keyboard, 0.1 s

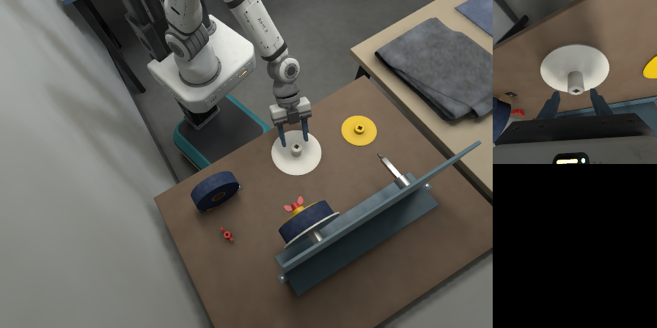R 45 842 411, 12 83 -54, 98 0 22, 58. Camera 1729, -11 92 37, 99 12 0

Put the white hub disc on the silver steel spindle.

> d2 f7 s2
